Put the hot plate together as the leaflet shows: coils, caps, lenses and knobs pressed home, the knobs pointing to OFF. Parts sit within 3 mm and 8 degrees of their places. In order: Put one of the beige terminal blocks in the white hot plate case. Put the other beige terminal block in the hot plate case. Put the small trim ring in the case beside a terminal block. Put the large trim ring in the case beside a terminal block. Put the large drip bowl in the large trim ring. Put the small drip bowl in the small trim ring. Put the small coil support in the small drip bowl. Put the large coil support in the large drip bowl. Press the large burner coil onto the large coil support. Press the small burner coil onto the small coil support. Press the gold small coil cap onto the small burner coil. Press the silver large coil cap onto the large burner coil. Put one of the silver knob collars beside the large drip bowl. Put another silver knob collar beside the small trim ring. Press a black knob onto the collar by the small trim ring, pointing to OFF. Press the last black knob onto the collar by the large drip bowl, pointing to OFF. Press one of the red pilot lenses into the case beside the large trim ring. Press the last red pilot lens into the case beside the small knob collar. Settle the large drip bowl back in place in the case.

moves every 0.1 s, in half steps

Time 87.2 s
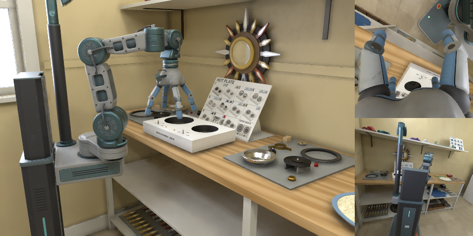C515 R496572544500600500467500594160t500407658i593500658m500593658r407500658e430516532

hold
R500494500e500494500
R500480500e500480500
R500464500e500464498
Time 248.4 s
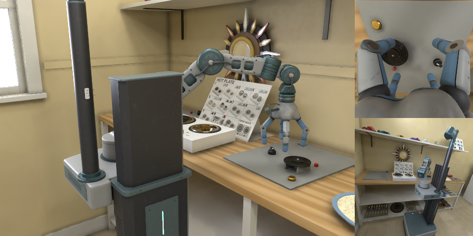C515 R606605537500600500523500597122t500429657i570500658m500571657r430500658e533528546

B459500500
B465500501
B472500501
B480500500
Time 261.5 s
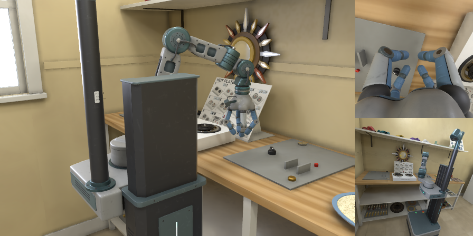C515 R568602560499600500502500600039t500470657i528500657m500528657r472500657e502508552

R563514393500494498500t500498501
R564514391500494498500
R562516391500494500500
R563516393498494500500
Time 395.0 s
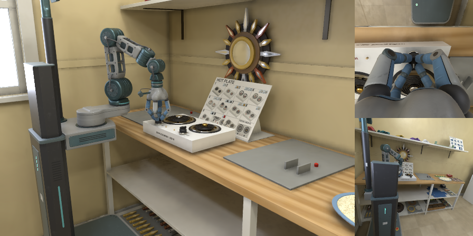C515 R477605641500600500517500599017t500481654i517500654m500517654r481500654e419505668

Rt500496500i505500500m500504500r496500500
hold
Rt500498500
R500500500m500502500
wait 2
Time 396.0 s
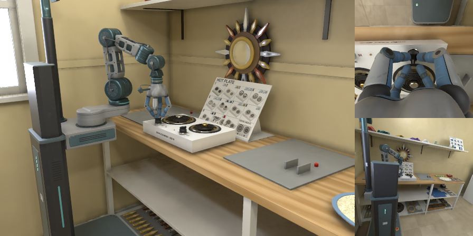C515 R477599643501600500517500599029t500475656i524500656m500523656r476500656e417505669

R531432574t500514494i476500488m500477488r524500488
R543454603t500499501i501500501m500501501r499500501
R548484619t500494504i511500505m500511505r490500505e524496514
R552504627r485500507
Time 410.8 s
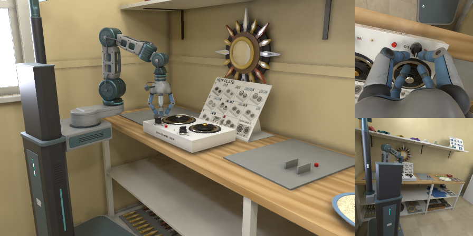C515 R480598645500600500494500600033t500474657i527500657m500526658r474500657e418505664

B486499555
B485499559
B484499563
B483499567
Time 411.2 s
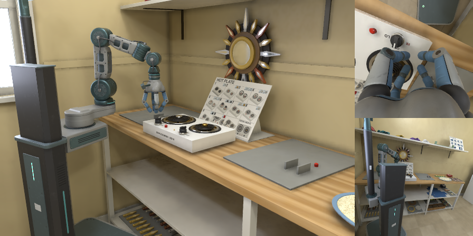C515 R471598659500600500475500597033t500474657i527500657m500526658r474500657e406505666

B482499570
B481499574
B480499576
B480498579
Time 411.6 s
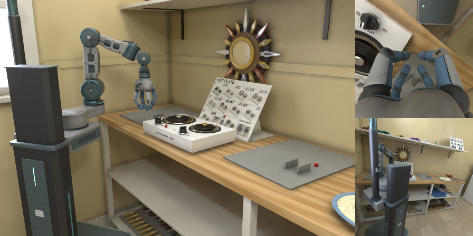C515 R456598673500600500454500589033t500474657i527500657m500526658r474500657e392505666

R500500500 B480498581
B479498582
B479498582
R500498500502500500500 B479498583
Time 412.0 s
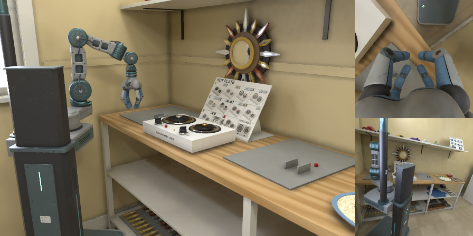C515 R436598685500600500433500574033t500474657i527500657m500526658r474500657e376505662

B478498584
B478498583
B479498583
B479498582
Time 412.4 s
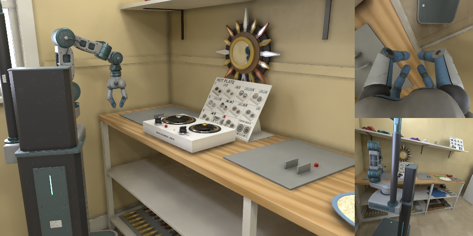C515 R413597692500600500416500554033t500474657i527500657m500526658r474500657e361505654

B479498581
B480498579
B481498578
B481498575
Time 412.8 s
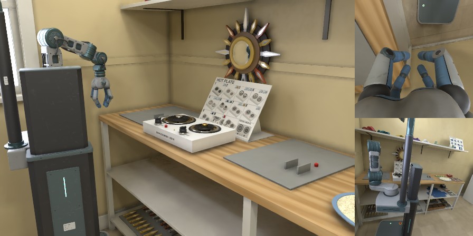C515 R390598693500600500405500532033t500474657i527500657m500526658r474500657e349505643

B481498572
B482498569
B483498566
B484498562
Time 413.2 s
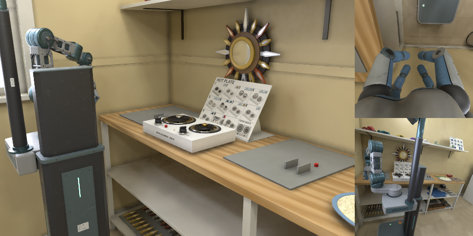C515 R372597688500600500401500511033t500474657i527500657m500526658r474500657e342505631

R502500500 B486498558
B487499554
B488499549
B488499545
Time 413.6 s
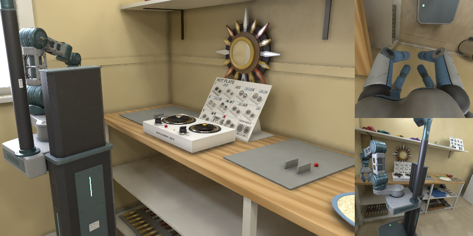C515 R358597683500600500400500495033t500474657i527500657m500526658r474500657e338505621

B490499541
B491499536
B493499530
R502500500 B494499525
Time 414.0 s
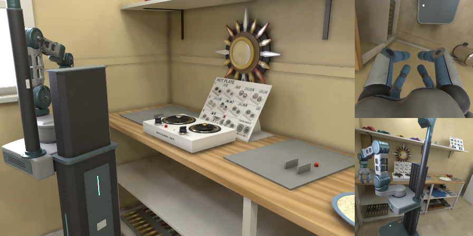C515 R350597678500600500401500485033t500474657i527500657m500526658r474500657e336505613

B496499519
B497499514
B498499509
hold
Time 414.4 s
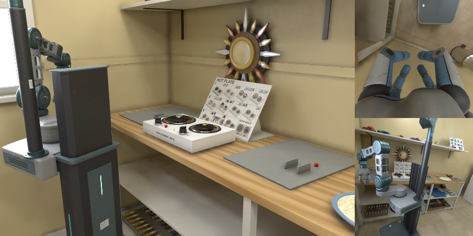C515 R348597676500600500402500481033t500474657i527500657m500526658r474500657e336505611

B496499500
B489499497
B482499493
B476499488
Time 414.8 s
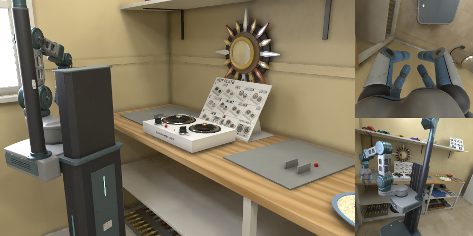C515 R352597673500600500402500481033t500474657i527500657m500526658r474500657e339505608

B469500483
R502500500 B463500479
B458501478
R502500500 B453501477
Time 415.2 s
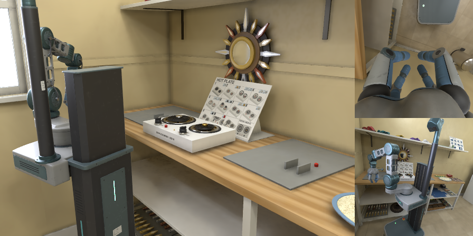C515 R369598664500600500401500484033t500474657i527500657m500526658r474500657e353505600

B449502476
B444502476
B440503477
B436503477
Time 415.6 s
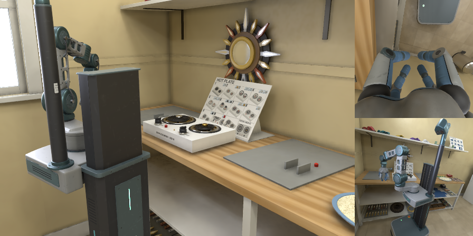C515 R396598650500600500400500490033t500474657i527500657m500526658r474500657e375505588

B433503478
B431503479
B430503479
B429503480
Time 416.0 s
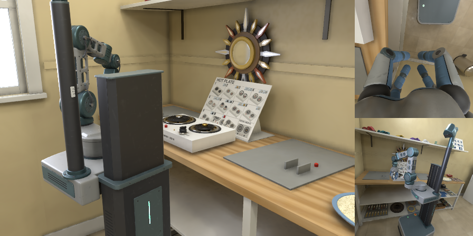C515 R426598630500600500400500497033t500474657i527500657m500526658r474500657e401505570

B428503482
B428503483
B429502484
R498500500 B431502484
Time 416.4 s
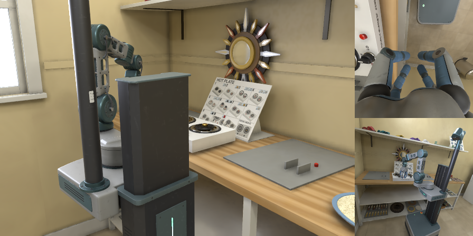C515 R454598608499600500400499503033t500474657i527500657m500526658r474500657e426505550

B433502483
B435502483
B438502485
B441502486
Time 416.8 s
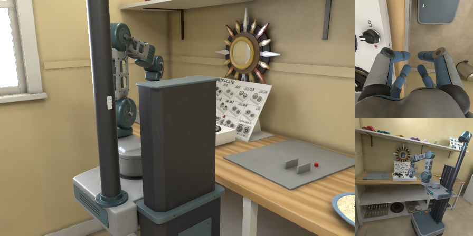C515 R479598587499600500400499508033t500474657i527500657m500526658r474500657e447505530

B446502488
B450501489
B455501491
B461501491
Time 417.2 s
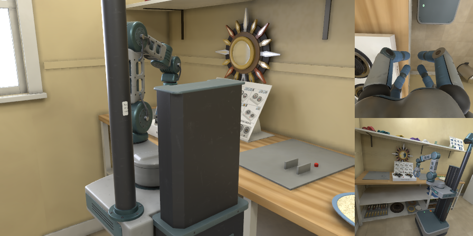C515 R496598570499600500401499512033t500474657i527500657m500526658r474500657e464505513

B467501492
B473501495
B479501497
B485501499
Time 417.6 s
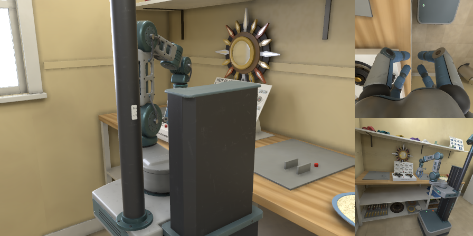C515 R505598561499600500401499515033t500474657i527500657m500526658r474500657e472505504

B491501500
hold
hold
hold
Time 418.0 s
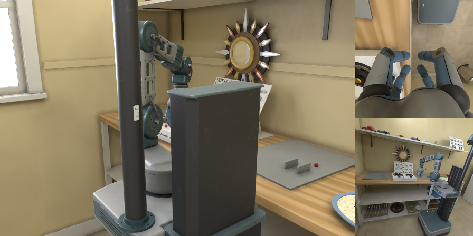C515 R505598560500600500401500514033t500474657i527500657m500526658r474500657e473505502

hold
R522502496500520500500 B500500500
R548504489500540500500
R586506483500548500500
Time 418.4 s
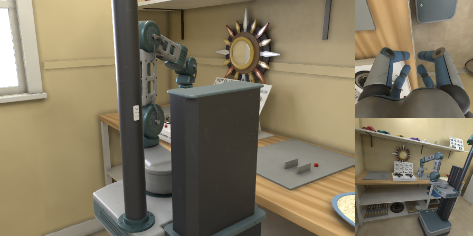C515 R512598559500600500405500531033t500474657i527500657m500526658r474500657e475505503

R616508476500548500500
R630512472500548500500
R632512472500548500500
R632510472500548500500
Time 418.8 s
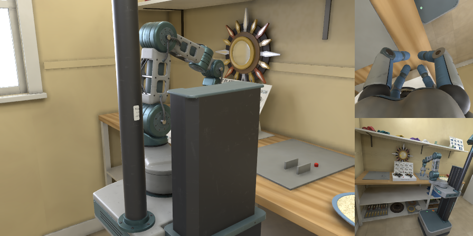C515 R539600553499600500422499562033t500474657i527500657m500526658r474500657e487505509

R632510472500548498500
R632512472500548498500
R630512472500548498500
R632512472500548498500
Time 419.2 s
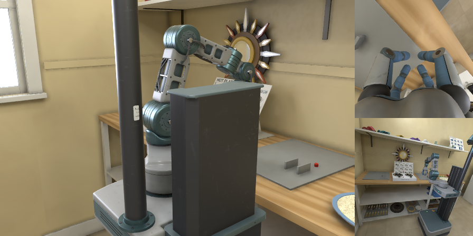C515 R563602548499600500444499583033t500474657i527500657m500526658r474500657e506508515

R632514472500548498500
R630514472500548500500
R630514472500548500500
R630514474500548498500
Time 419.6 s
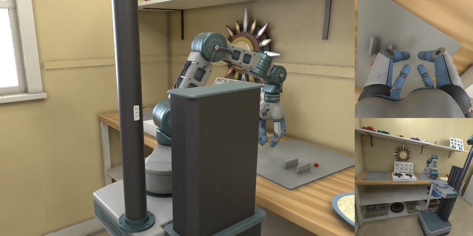C515 R594606541499600500481500598033t500474657i527500657m500526658r474500657e529514517

R632514474500548498500
R630514472500548498500
R628514472502546498500
R616514476502546498500
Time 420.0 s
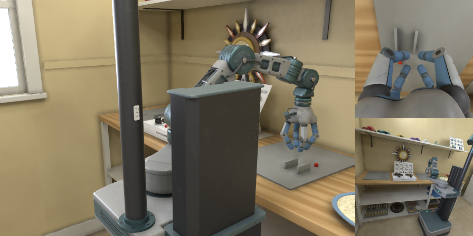C515 R621609535499600500516500599033t500474657i527500657m500526658r474500657e552524516

R598512481500546498500
R572510487500538498500
R548506491500526498500
R524502496502512498500
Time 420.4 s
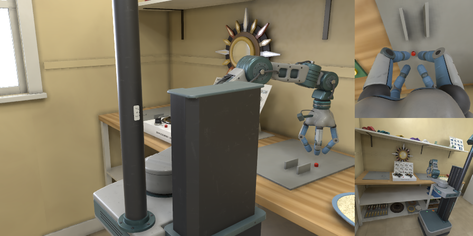C515 R635611532499600500539501592033t500474657i527500657m500526658r474500657e566533514

R506502498502504498500
hold
hold
hold
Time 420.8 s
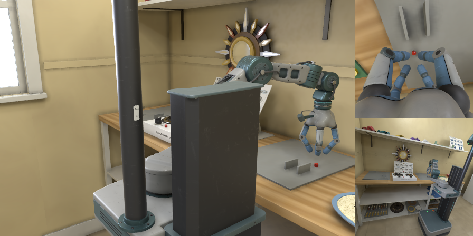C515 R635611532500600500540500592033t500474657i527500657m500526658r474500657e567533513

R500524502
R500550502
R500558500
R500548500
